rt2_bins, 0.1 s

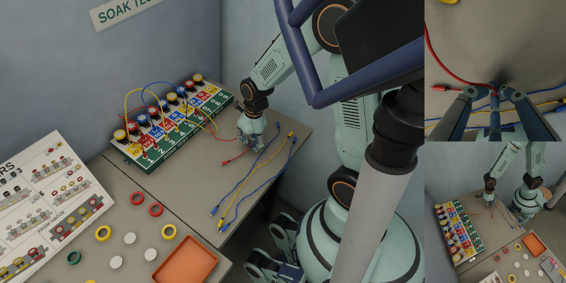R 320 -75 24, 2 0 -100, -73 -68 -1, 9, tips 0 -2 146, -5 7 146, -23 13 146. Base. Camera -1 489 781, 43 -49 -76, -77 -64 -3

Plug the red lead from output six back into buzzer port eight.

0 128 128 128 128 128 128 222 128 128 128 128 128 128 128 128 128 128 128 128
